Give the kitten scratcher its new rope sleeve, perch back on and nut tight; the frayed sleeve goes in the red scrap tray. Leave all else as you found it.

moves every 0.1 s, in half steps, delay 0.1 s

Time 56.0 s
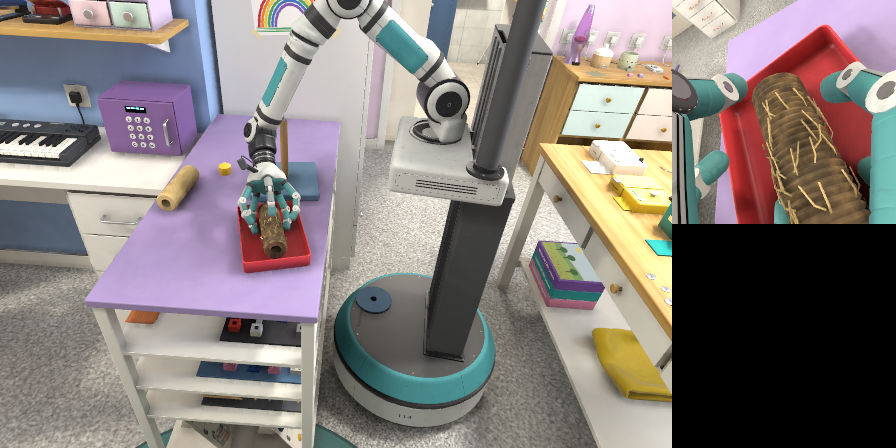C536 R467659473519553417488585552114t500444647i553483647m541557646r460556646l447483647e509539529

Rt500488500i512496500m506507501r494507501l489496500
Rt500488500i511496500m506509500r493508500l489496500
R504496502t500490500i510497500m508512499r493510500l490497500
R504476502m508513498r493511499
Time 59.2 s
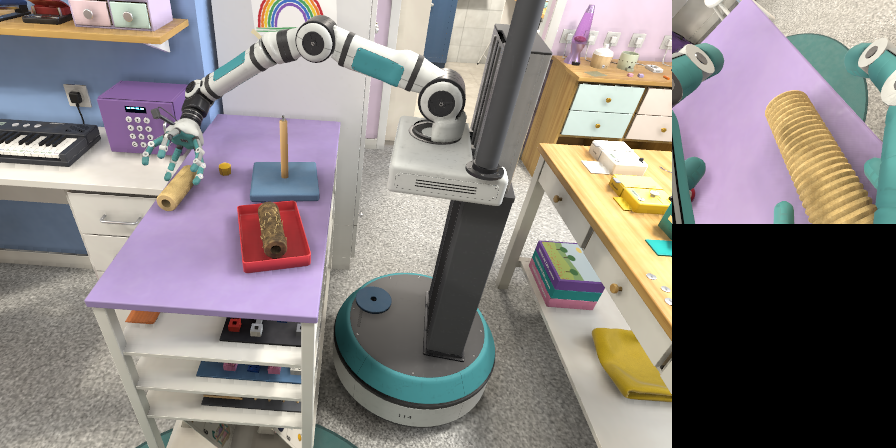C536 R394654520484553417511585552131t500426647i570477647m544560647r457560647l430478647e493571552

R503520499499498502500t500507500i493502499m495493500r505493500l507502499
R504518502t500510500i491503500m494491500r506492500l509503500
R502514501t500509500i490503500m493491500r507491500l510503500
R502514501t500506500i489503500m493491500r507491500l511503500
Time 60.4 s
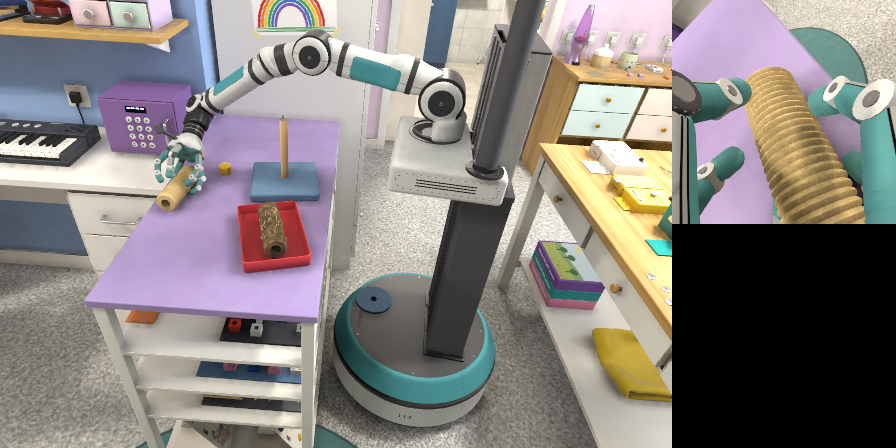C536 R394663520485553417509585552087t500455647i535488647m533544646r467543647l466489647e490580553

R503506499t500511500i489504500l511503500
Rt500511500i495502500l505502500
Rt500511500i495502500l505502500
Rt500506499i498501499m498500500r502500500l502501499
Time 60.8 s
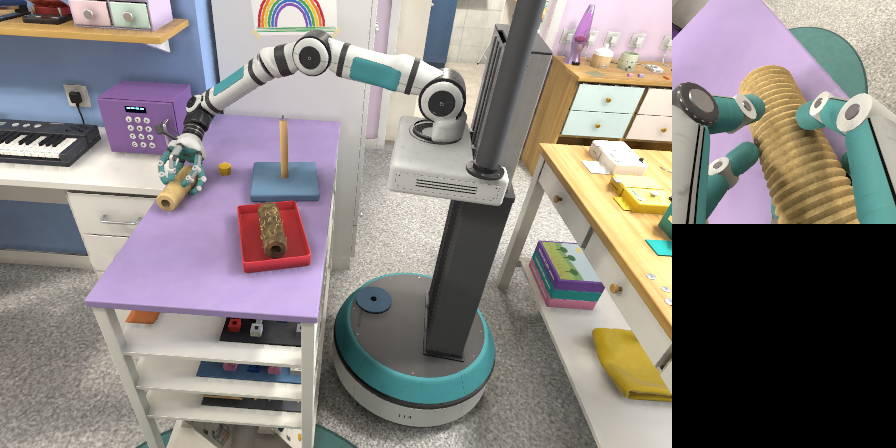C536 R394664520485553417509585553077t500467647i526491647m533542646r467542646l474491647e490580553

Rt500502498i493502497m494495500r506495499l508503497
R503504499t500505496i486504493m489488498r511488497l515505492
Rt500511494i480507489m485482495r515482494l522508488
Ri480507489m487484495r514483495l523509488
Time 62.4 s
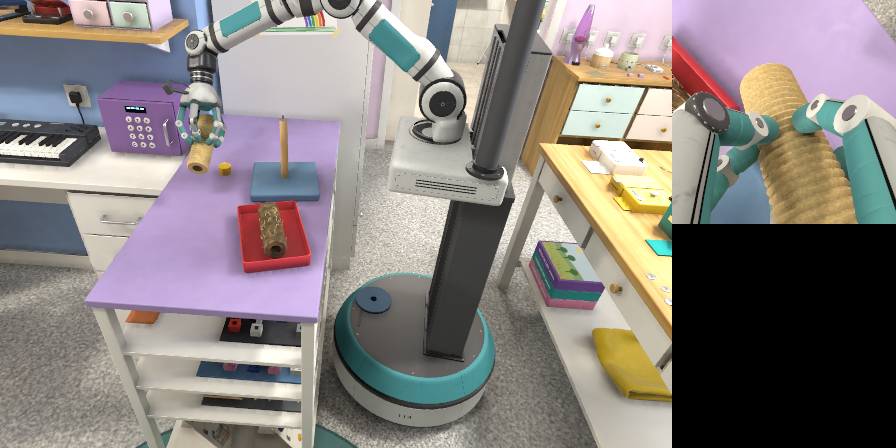C536 R416631526502585448508552585058t500481641i523491646m529535646r470536646l476490647e507542545

R567438514557486496500
R567440514558486499500
R568440515557486500500m486488494
R569440513558484503500r515487494
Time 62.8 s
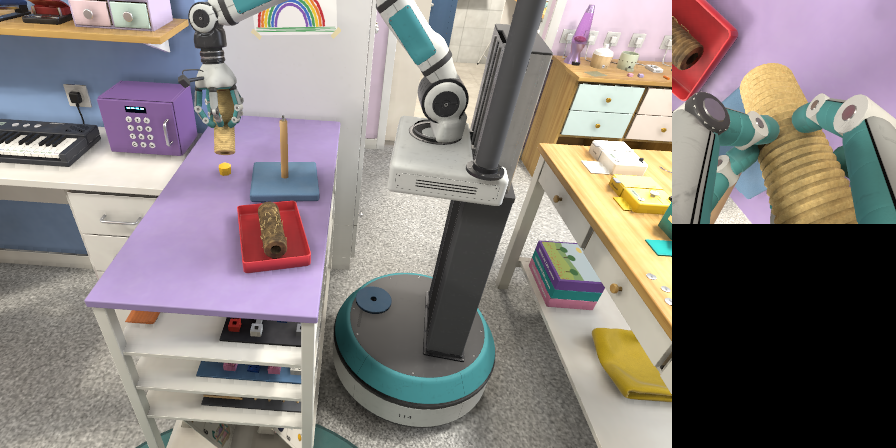C536 R431619530507599488498512599058t500481641i523491646m529535646r470536646l476490647e522527536

R573438514557484507500m486489495
R575436515555482510500
R578434517550482515500l522509487
R578434517545482517500
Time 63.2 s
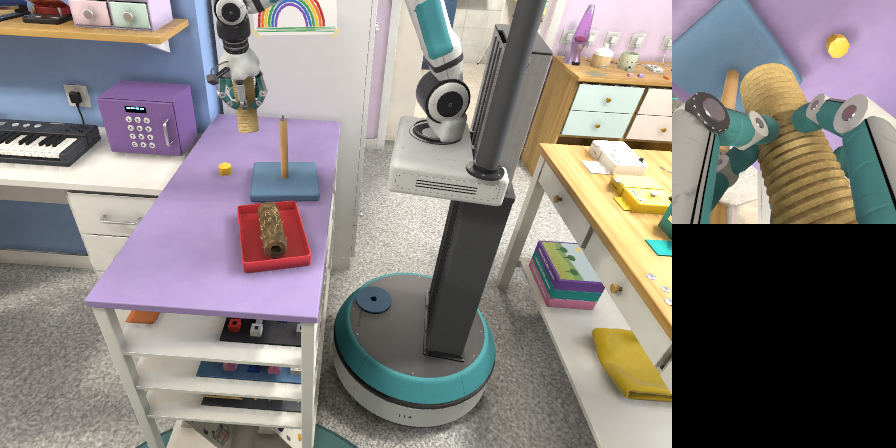C536 R446606534499596529487471595058t500481641i523491646m529535646r470536646l476490647e541517529

R566444515535486514500r516487494
R548460511524490511500
R525478507513494506500
hold
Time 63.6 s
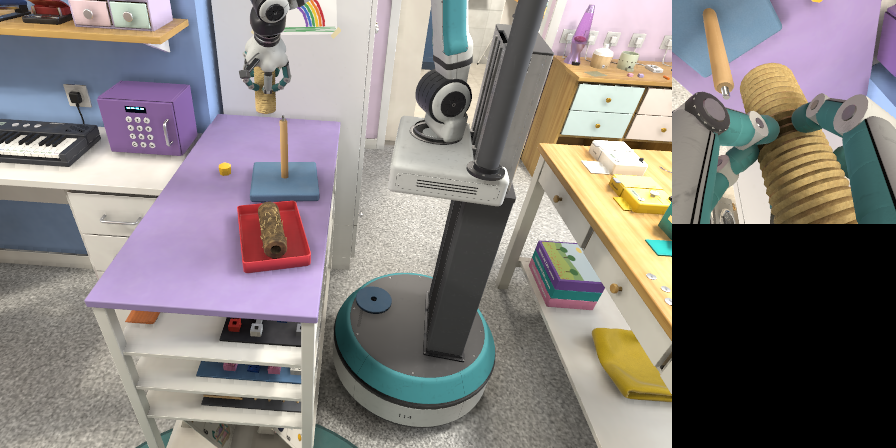C536 R459596537486586549483449584058t500481641i523491646m529535646r470536646l476490647e561511530

Rm485489495
hold
R506498501
R528496502499500497500
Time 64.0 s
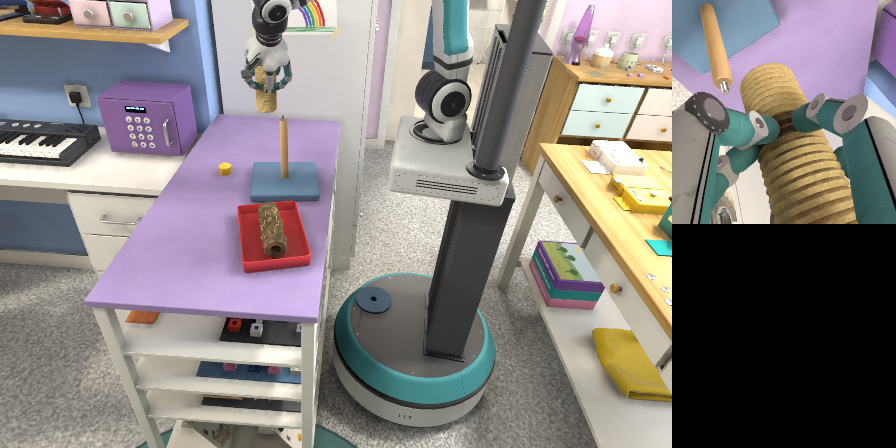C536 R459595537485585550482448584058t500481641i523491646m529535646r470536646l476490647e562511530

R547496504499498497500m485490495
R551500504499496497500
R543506503
R524516500r517488494
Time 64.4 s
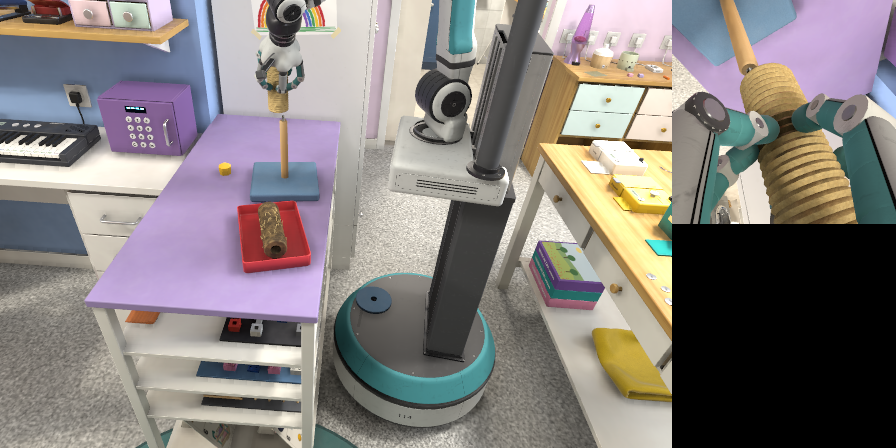C536 R468596538486586549480449584058t500481641i523491646m529535646r470536646l476490647e569510532

R509522500498500499500
R504524502
R503524504
R501524503
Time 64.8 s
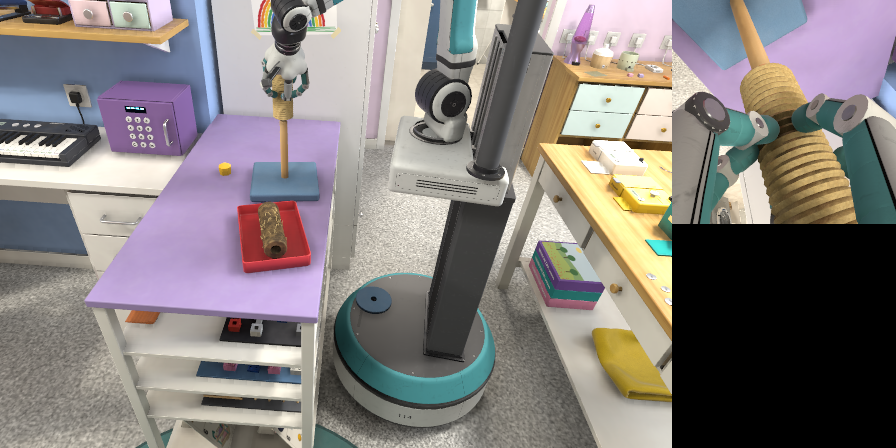C536 R470601537487586548479450584058t500481641i523491646m529535646r471536646l476490647e570510532

R502520501
R504512502i479507488
hold
hold
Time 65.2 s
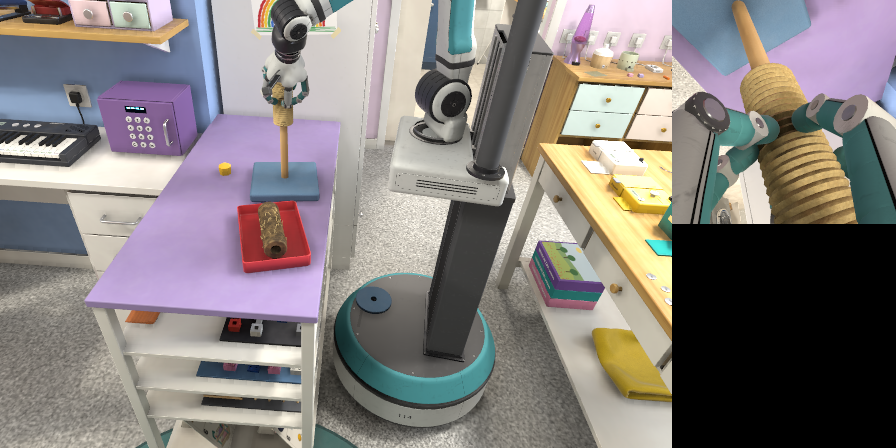C536 R470605537487586549479450584058t500481641i523491646m529535646r471536646l476490647e568510531

hold
R502522501
R502550501m484490495
R502570501
R501582503
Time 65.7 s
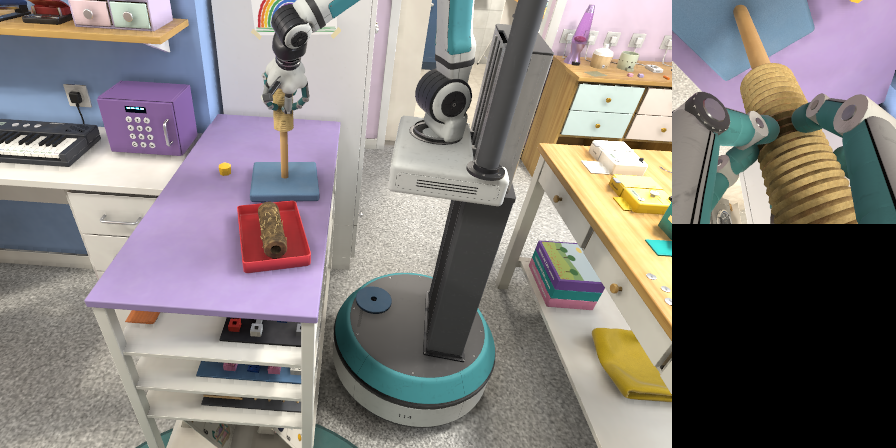C536 R470611537487586549480450584058t500481641i523491646m529535646r471536646l476490647e565510531

R501588503
R504588502
R504586502
R504580502
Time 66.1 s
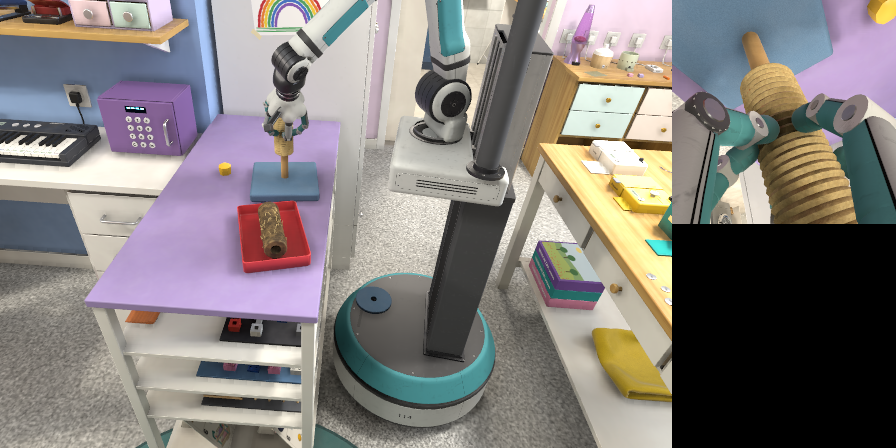C536 R469630538487586549480450584058t500481641i523491646m529535646r471536646l476490647e554512528

R502562501r518488494
R502546501i484505491m490491497r512490496l517507491
R504532502i494502498m496498499r505497499l506502498
R504522502t500499500i501500500m500501500r500501500l499500500
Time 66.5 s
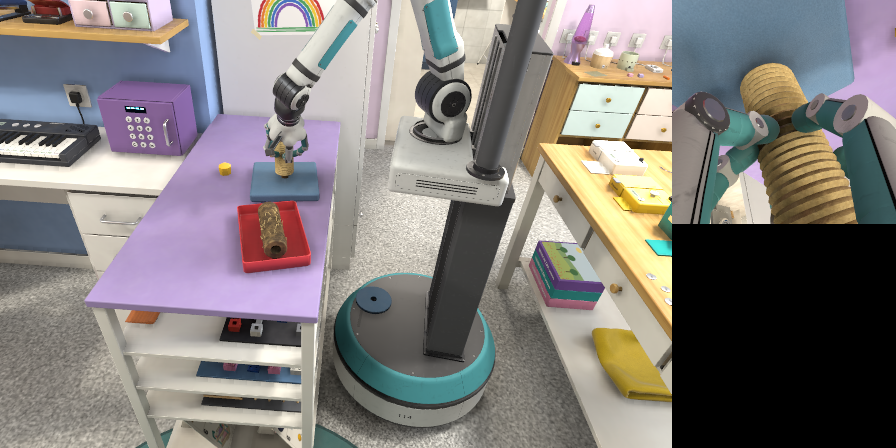C536 R469646537487586549479450584058t500481641i523491646m529535646r471536646l476490647e544516525

Rm500501500
R502500501t500499500i501500500r500501500
Rt500498500i501500500m500501500l499500500
Rt500497500i503499500m501502500r499502500l497499500
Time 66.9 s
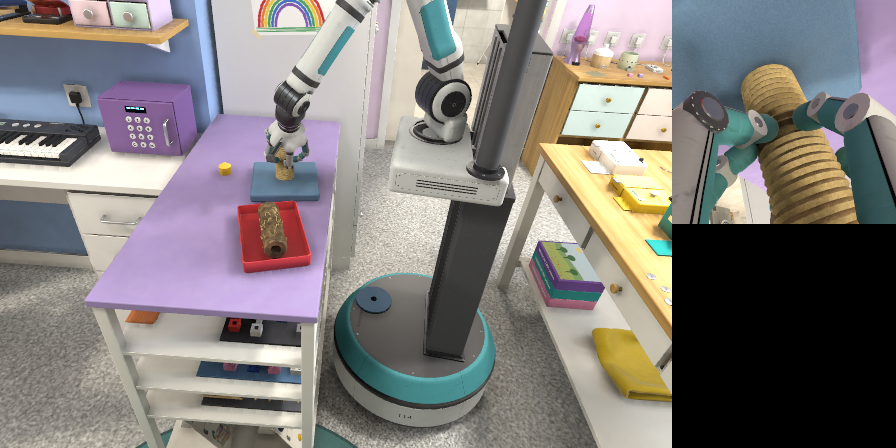C536 R470649537487586549479450584062t500480641i524491646m530536646r469538646l474489647e541517524

Rt500488502i510498500m503507500r497506500l490498499
Rt500481504i516496500m505511500r495511500l485497499
Rt500479504i518495500m507515500r493515500l482496500
Rt500481503i517495501m509517500r492517500l484496501
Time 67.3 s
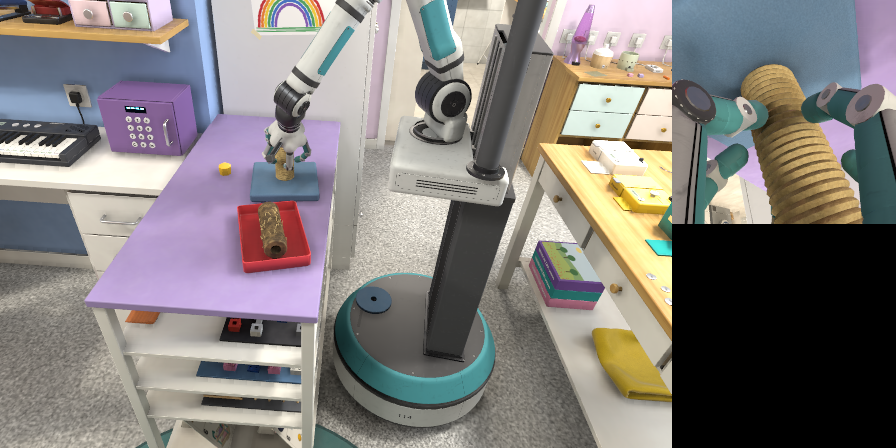C536 R470649537487586549479450584082t500465644i535488646m534544646r465545646l464487646e541517524

Rt500484502i514496501m509515500r491517499l486496501
Rt500486501i513496500m506508500r494509500l488497500
Rt500487500i512496500m504505500r496505500l488497500
Rt500488500i512496500m504505501r496503501l489497500
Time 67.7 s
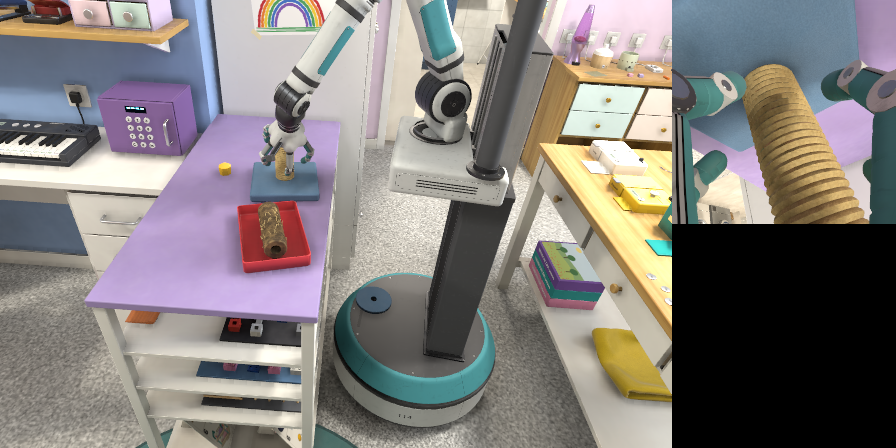C536 R470649537487586548479450584121t500444647i553483647m543560646r456562646l447483647e541517524

Rt500488500i512496500m505507501r495505501l489496500
Rt500489500i511497499m506508500r494507500l489496499
Rt500492500i508498500r496506500l491497500
Rr497504500l494498500
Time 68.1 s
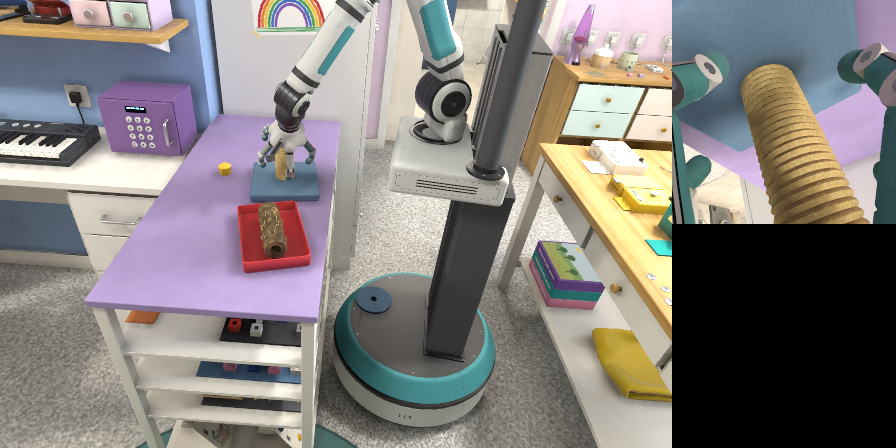C536 R470649537487586548479450584144t500430647i566478647m549568647r450569647l434478647e541517524

Rr498502500
Rm501501500r499501500
R508492484
R513480458
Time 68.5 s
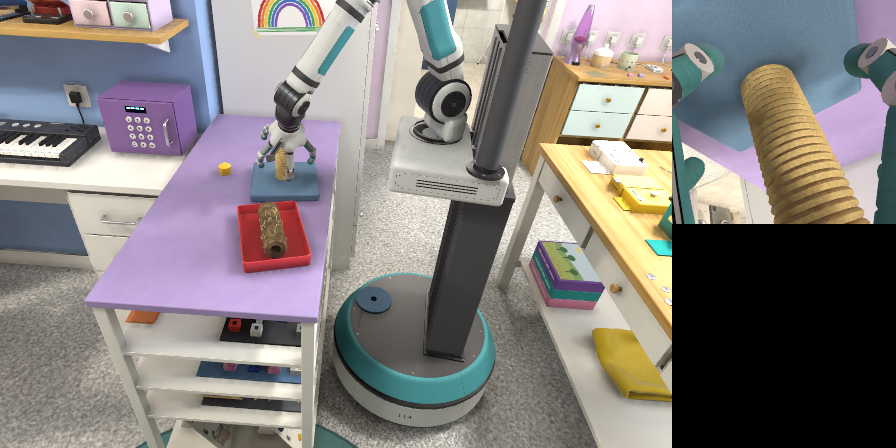C536 R470649537487586548479450584150t500427647i570478647m551570646r447572646l430477647e541517524

R521466432m500499500r501499500
R527456415m499498500r502498500
R528444413r502497500
R526434422m498498500r502498500
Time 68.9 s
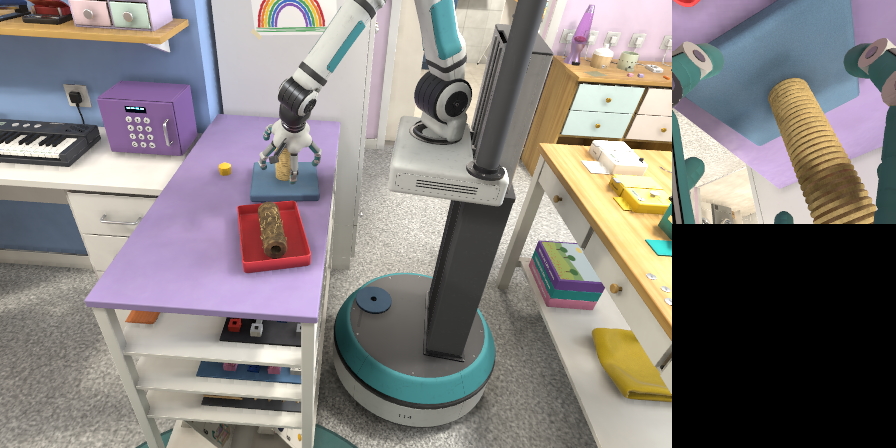C536 R474641521486586549479449584148t500427647i570478647m550569647r449570647l430477647e547515521

R521436437m498498500r502498500
R518446453m498498500r502498500
R508466473m499498500r502498500
R504486491m499498500r501498500
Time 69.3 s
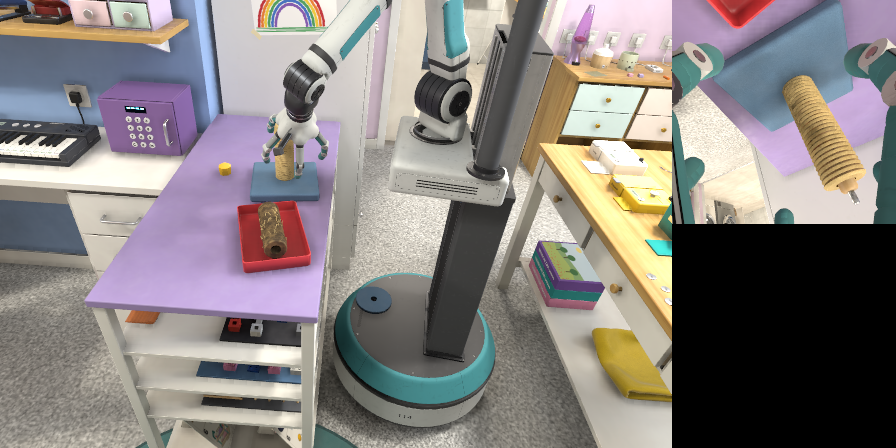C536 R478628508486586548479450584143t500427647i570478647m548566647r451567647l430477647e555513521

Rm499498500r501498500
Rm498498500r501498500
Rm498498500r502498500
Rm498498500r502498500
Rm498498500r502498500
R499500502m498498500r501498500
Rm498497500r501497500
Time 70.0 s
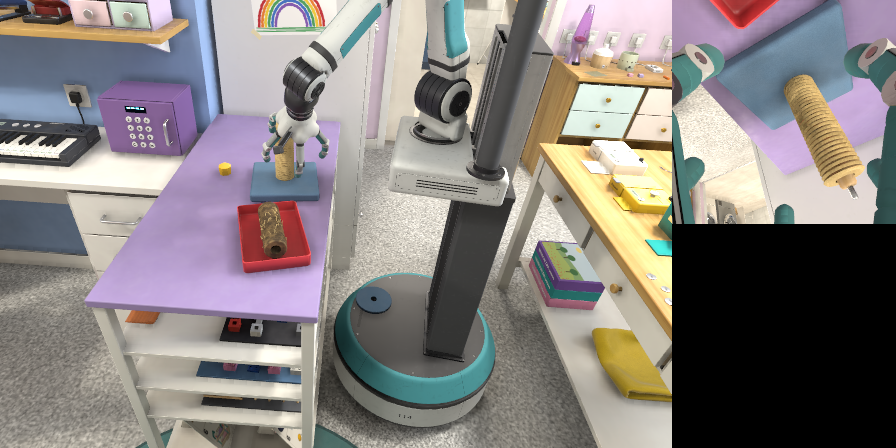C536 R478627507487586548479450584135t500427647i570478647m545562647r455563647l430477647e556513521

Rr502497500
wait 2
B500501500
B498504500
B494509500
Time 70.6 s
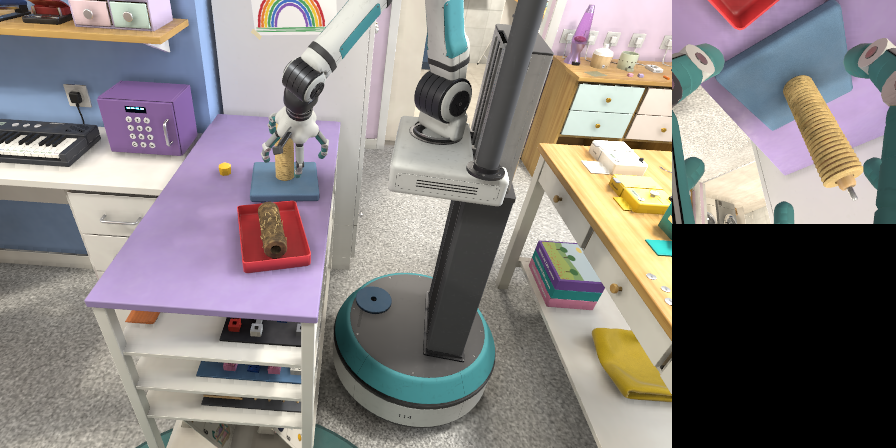C536 R478628507487586548479450584131t500427647i570478647m543560647r456560647l430477647e555513521

B490514500
B487520500
B484526500
B482530499
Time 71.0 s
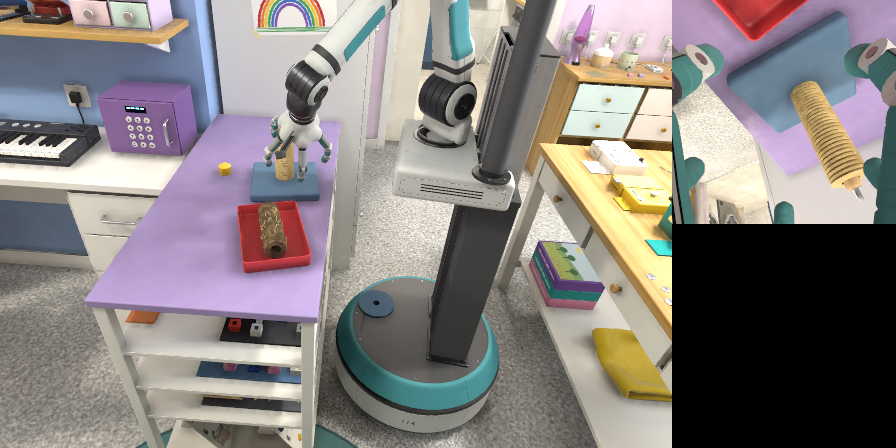C536 R481628501487587548479450584131t500427647i570478647m543560647r457560647l430477647e558513514

B479534499
B477538500
B475540500
B474542500
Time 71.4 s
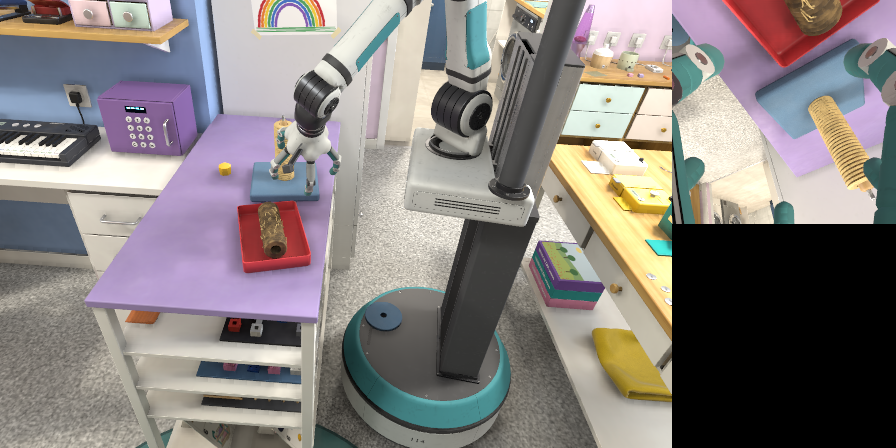C536 R486628484487586548480450584131t500427647i570478647m543560647r457560647l430477647e564513498

B473544500
B472544499
B472544499
B473543500
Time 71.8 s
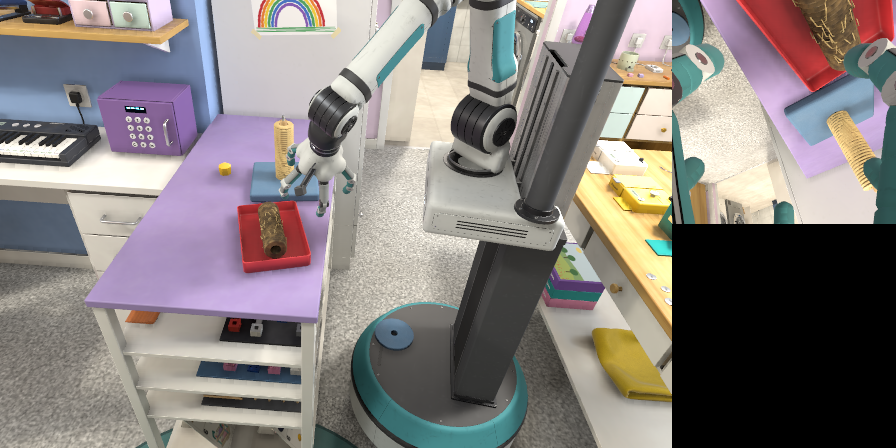C536 R494628463487586549480450584131t500427647i570478647m543560647r457560647l430477647e572513477

B475540500
B477538500
B479535500
B481531499
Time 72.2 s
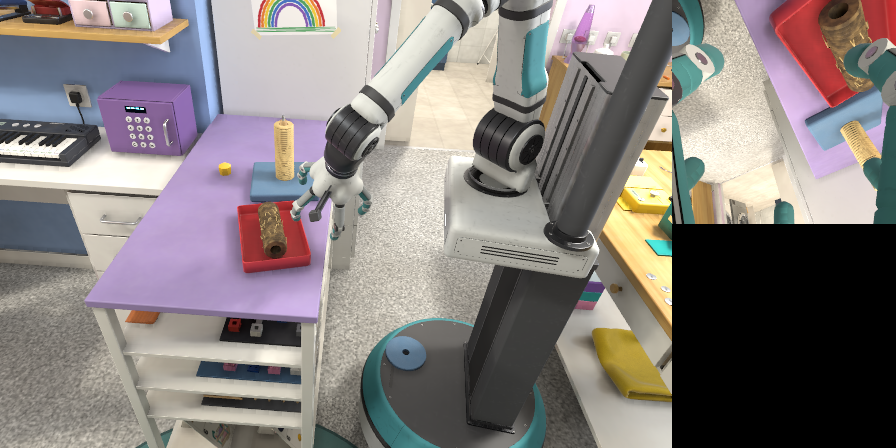C536 R502627443487586548480450584131t500427647i570478647m543560647r457560647l430477647e579513457

B483526499
B487521500
B490515500
B494510500
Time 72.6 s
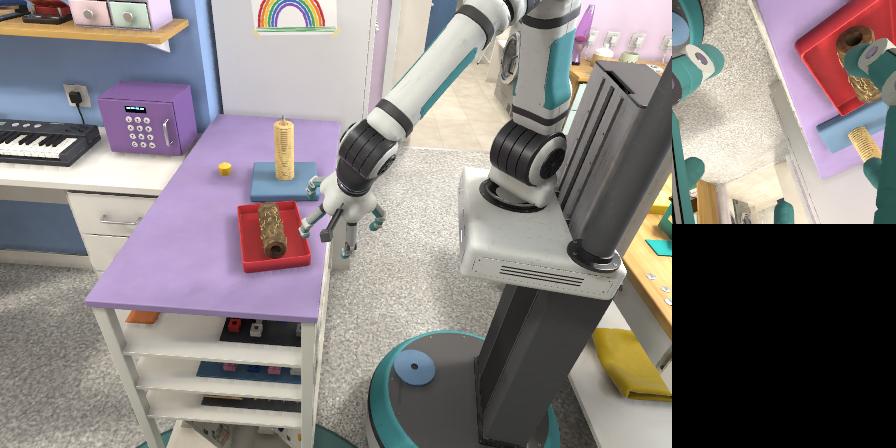C536 R507627430487586549480450584131t500427647i570478647m543560647r457560647l430477647e584513444

hold
hold
hold
hold
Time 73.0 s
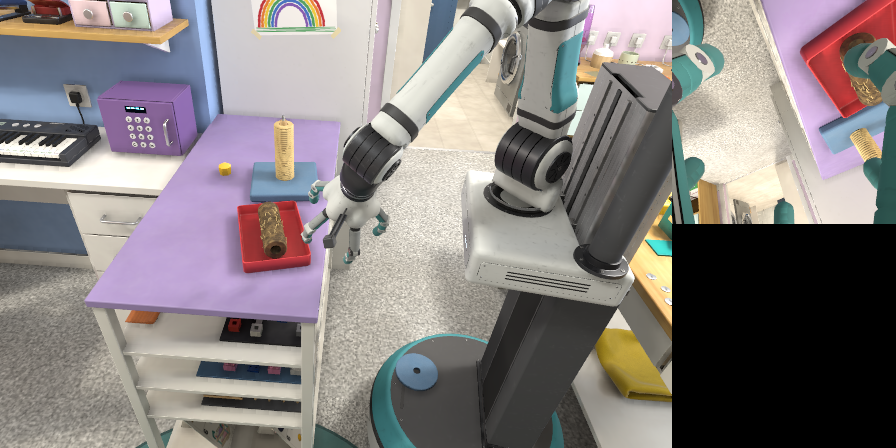C536 R507628427487586548480450584131t500427647i570478647m543560647r457560647l430477647e585513441

hold
hold
hold
hold
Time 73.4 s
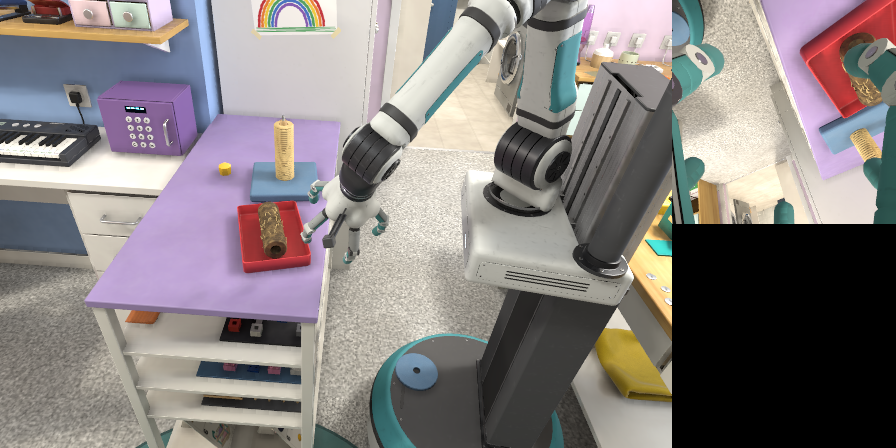C536 R507628427487586549480450584131t500427647i570478647m543560647r457560647l430477647e585513441

R502502501
R502514501e498516499
R501532503e500534500
R501542503e500544500
R502542501e498544499
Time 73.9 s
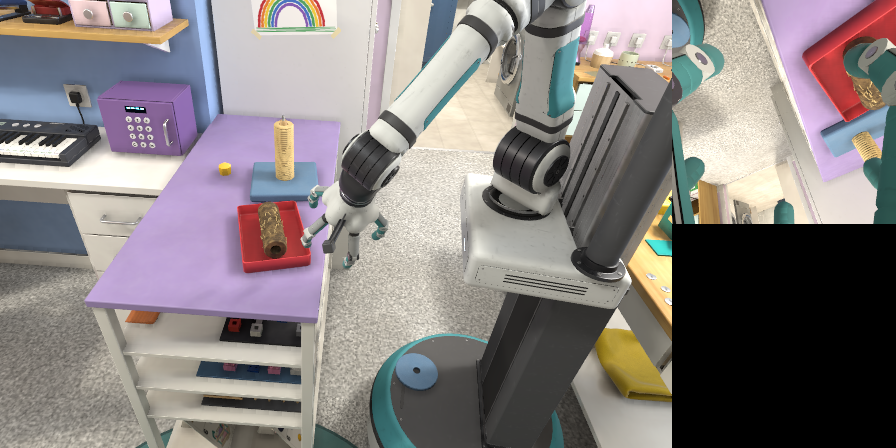C536 R507632427487586548480450584131t500427647i570478647m543560647r457560647l430477647e584516440

R502538501e500542500
R501524503e502532501
R501508503
hold
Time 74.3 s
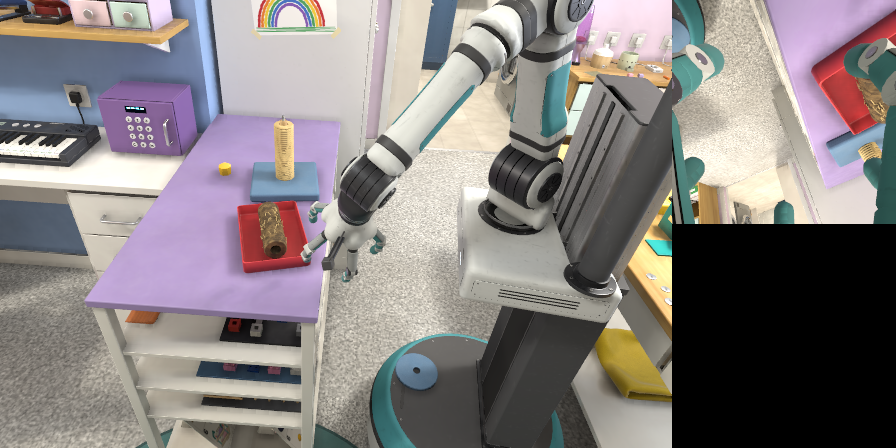C536 R507640427487586549480450584131t500427647i570478647m543560647r457560647l430477647e585525441

hold
hold
hold
R522514486491496496500t500496500i504499500m502503500r498502500l497499500
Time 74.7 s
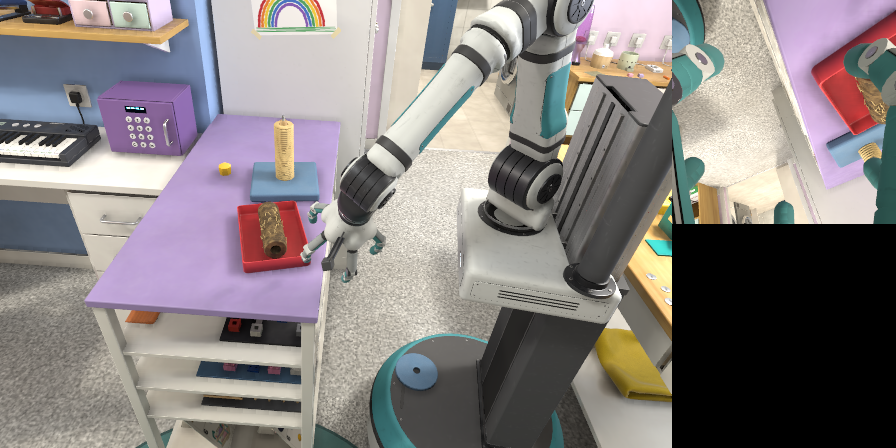C536 R507640427487586548480450584131t500427647i570478647m543560647r457560647l430477647e585525441

R541530469480494491500t500493500i507498500m504505500r496505500l493498500
R560544457465494486500t500490500i510497500m506508500r494508500l491497500
R570556449452496484500t500492500i508497500m505507500r495507500l492497500
R569568453450502485500
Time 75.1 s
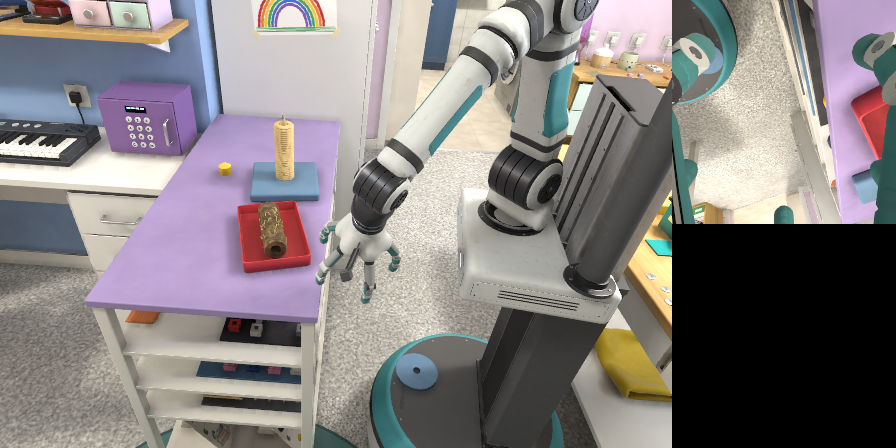C536 R517648419492595530473469591148t500418647i578475647m548566647r452566647l422475647e587524442

R563578461453504487500
R550582473467498491500
R540588486481490498500
R530602501491496500500
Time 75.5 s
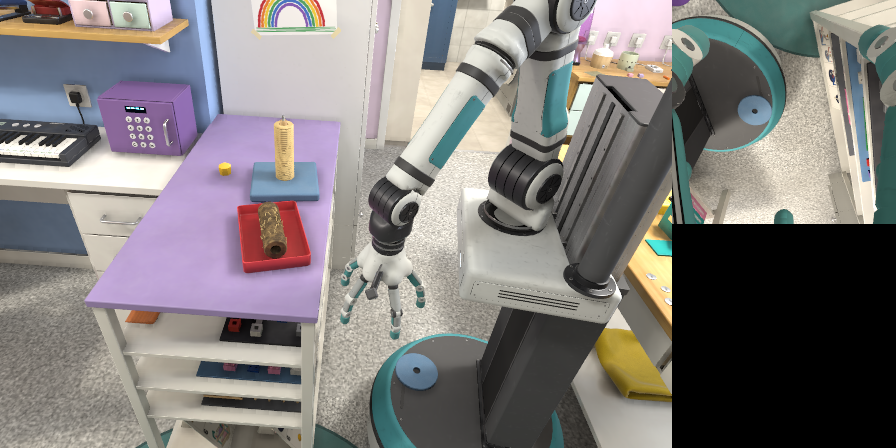C536 R530666410500600503471497596154t500415647i581474647m550569647r450569647l419473647e587524442

R524614514496504500500
R514620527498508499500
R505620536500510500500
R505618542499510502500
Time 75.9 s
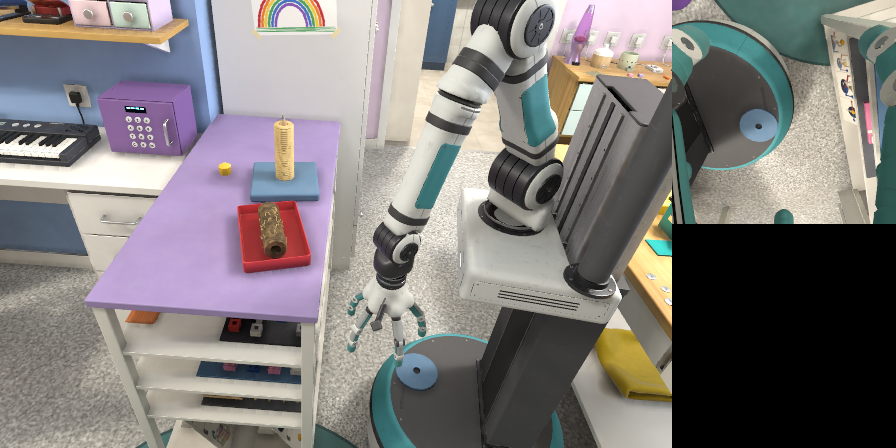C536 R533692414501600501473500596154t500415647i581474647m550569647r450569647l419473647e568532433

R507616545499510502500
R511612552499512502500
R514610555499512502500
R521608559499512502500
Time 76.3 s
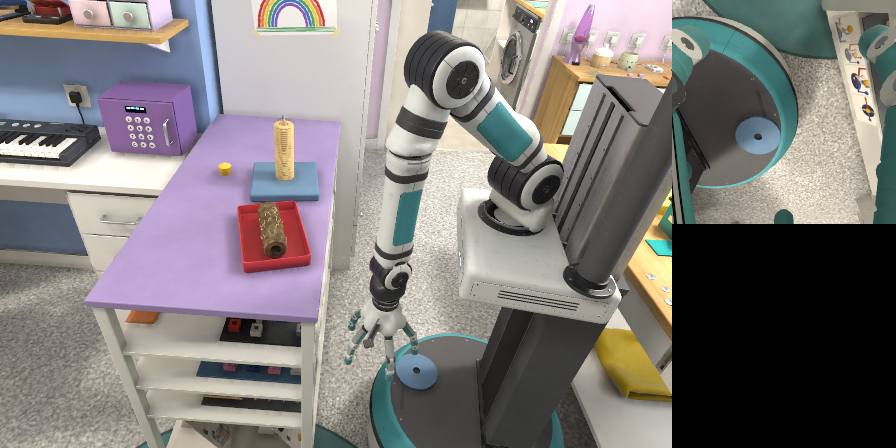C536 R535718424500600500482500598154t500415647i581474647m550569647r450569647l419473647e544551427

R524604562499512502500
R529598569500512500500
R534594573500510500500
R538592575499510502500
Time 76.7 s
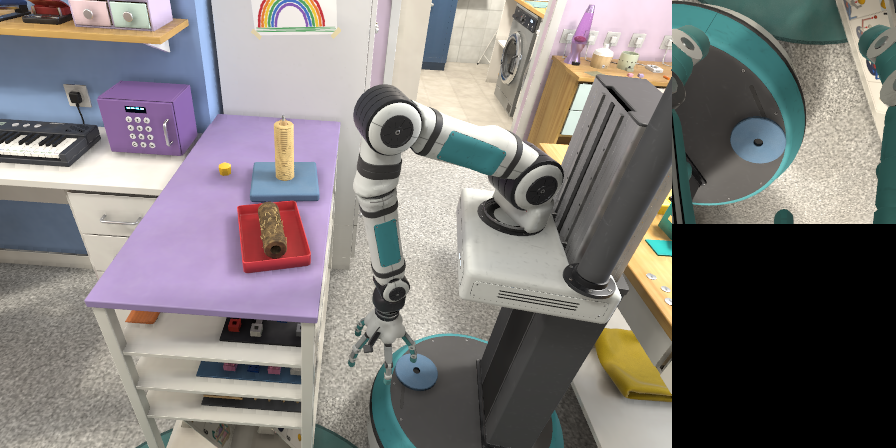C536 R540741438501600500491500600154t500415647i581474647m550569647r450569647l419473647e525575433

R543590573501512503500
R551586570502512501500
R558580565502510501500
R559570554500508500500
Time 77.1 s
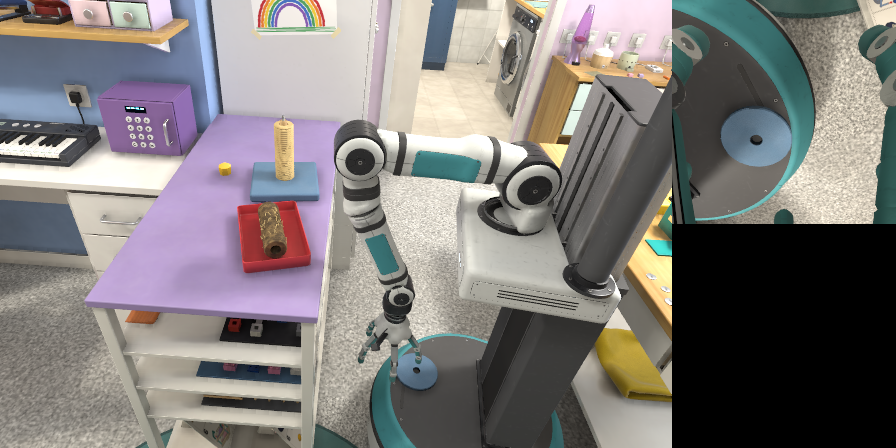C536 R550761454500600500499500600154t500415647i581474647m550569647r450569647l419473647e516600453

R557560543500508500500
R558554536502506501500
R563552534502506501500
R567550532500506500500
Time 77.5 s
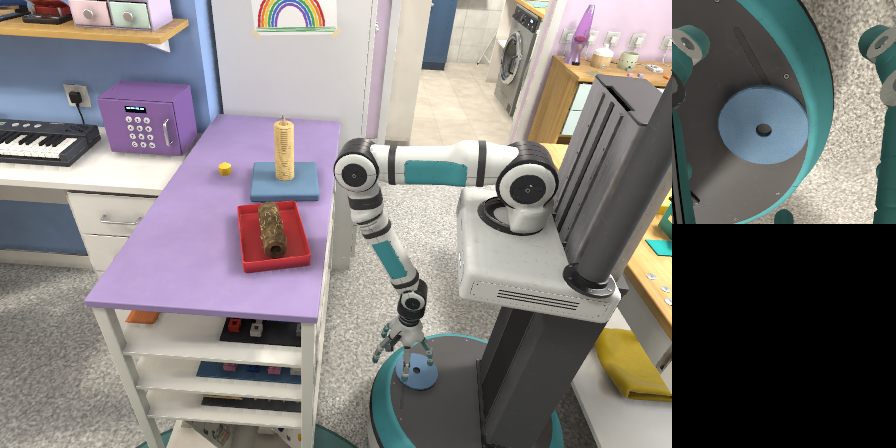C536 R563775464500600500504500600154t500415647i581474647m550569647r450569647l419473647e518619473

R567546527500506500500
R558538523
R545528517502502501500
R524516509500502500500
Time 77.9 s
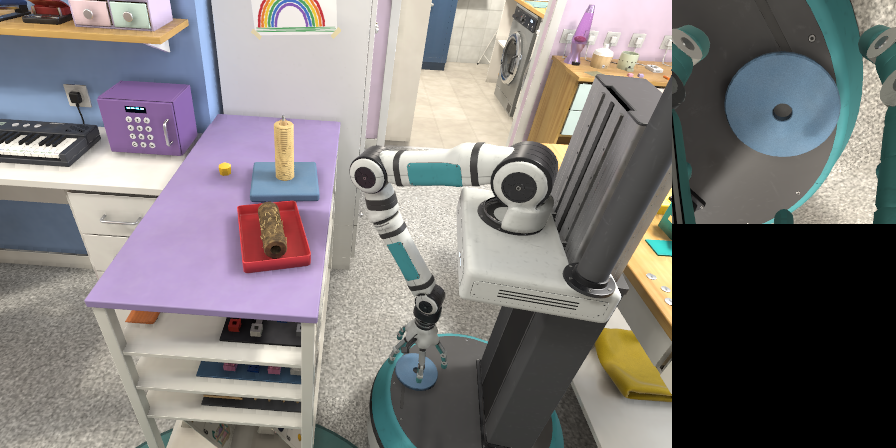C536 R577784469500600500508500600154t500415647i581474647m550569647r450569647l419473647e530634496

R508504502500502500500
hold
hold
R503524508
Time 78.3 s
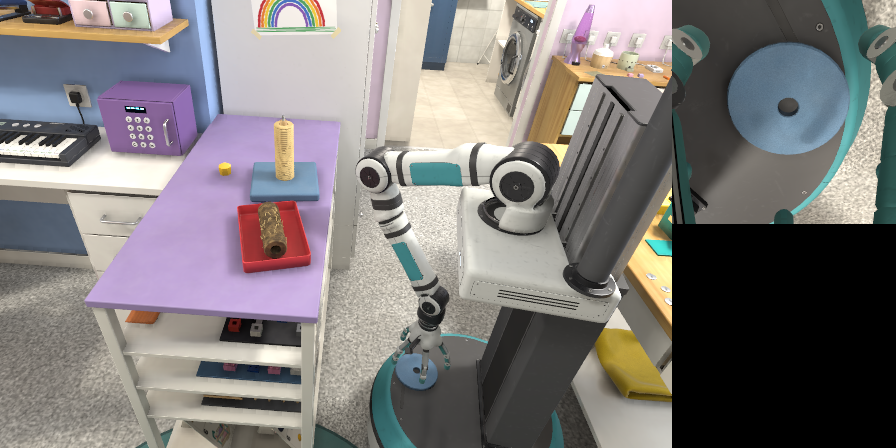C536 R579786470500600500509500600154t500415647i581474647m550569647r450569647l419473647e534637501

R505552513
R507568512
R505572509
R502558505
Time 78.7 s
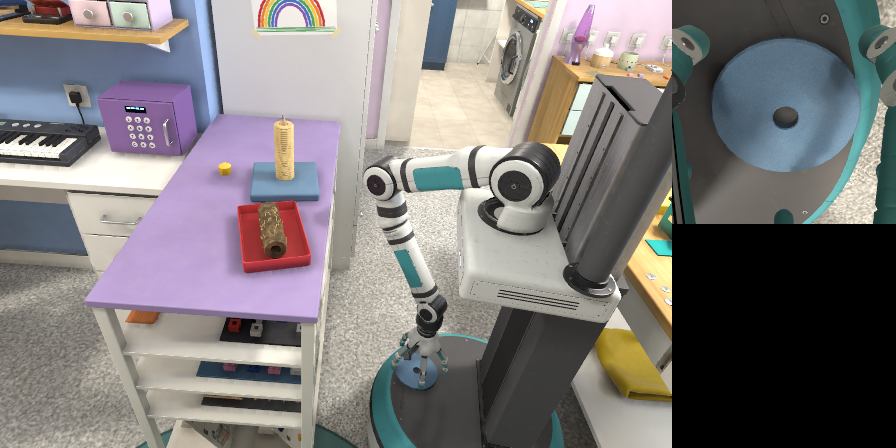C536 R580800472500600500509500600154t500415647i581474647m550569647r450569647l419473647e542648504

R501538503t500502500m499499500r501499500
R500522500t500506500i496501500m497496500r503496500l504502500
R501514498t500509500i493502500m495493500r505494500l507503500
R500508500t500510500i490503500m494492500r506492500l509503500
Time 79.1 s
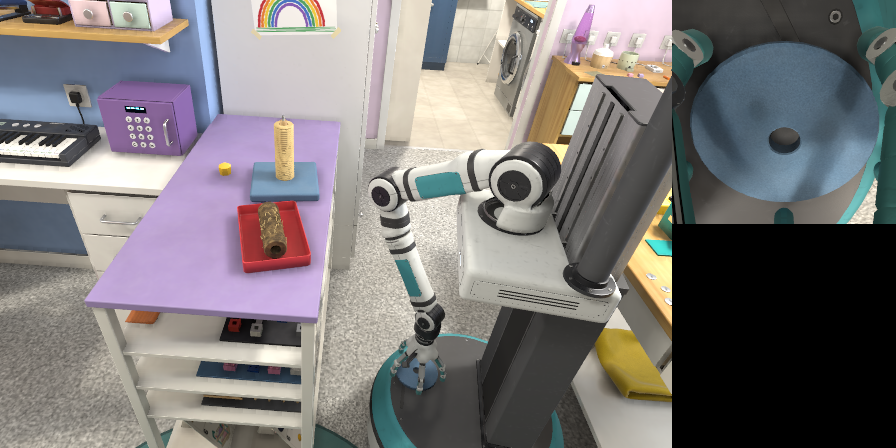C536 R580806473500600500509500600147t500419647i579474647m548566647r452566647l421474647e544653503

R502502501t500501500i499500500m499498500r501498500l501500500
Rt500504501i490503502m494491502r506491502l510503502
Rt500512502i479507502m486482502r514481502l521507502
Rt500519502i470510501m481474501r519474501l530510501
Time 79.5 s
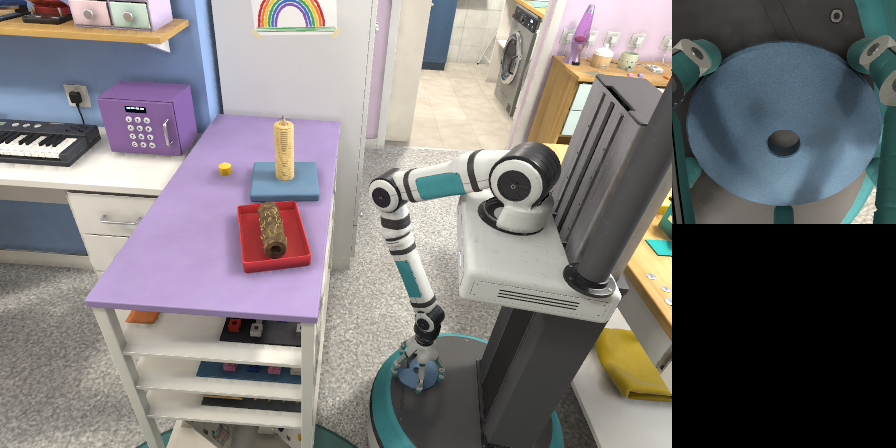C536 R580807473500600500509500600134t500425647i571477648m544560647r455561647l429477648e544654503

Rt500518501
Rt500515501i477508501m484479501r516479501l523508501
Rt500507500i487505501m490488501r510488501l513505501
Rt500505499i489504499m491490499r508490499l511504499
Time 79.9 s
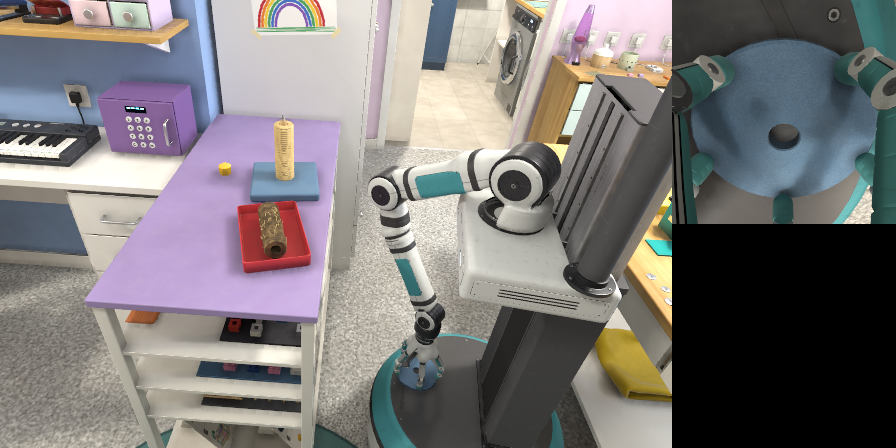C536 R580805473500600500509500600115t500436649i563479649m540553649r460553649l437479649e544652503

Rt500499499i496502499m496496499r504497499l503502499
Rt500496499i499501499m498498499r502499499l501501499
hold
R500510500l501501500
R500502500t500496500i501500500m499500500r501500500l498500500
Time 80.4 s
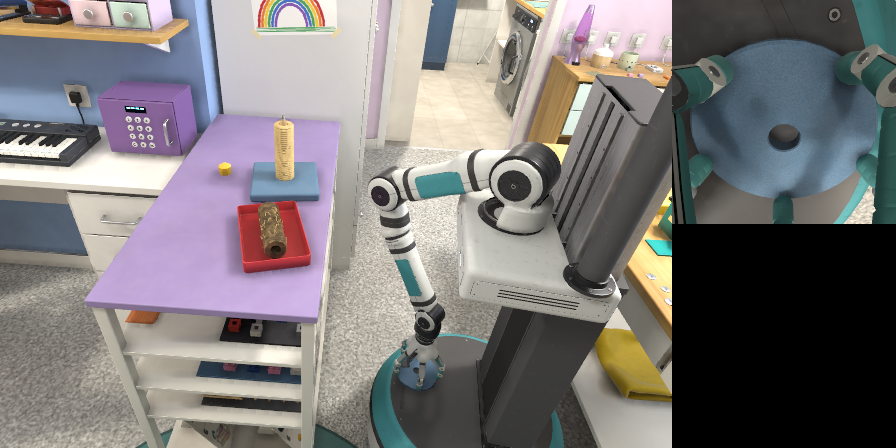C536 R580805473500600500509500600117t500434647i564479647m540554647r460553647l437479647e543652503

R500494500t500496500i502500500m499501500r500501500l497500500
R500494500t500494500i506498500m502504500r497505500l494498500
R500496500t500489500i512496500m507510500r493511500l488496500
R500496500t500486499i515495499m510514499r490514499l485495499
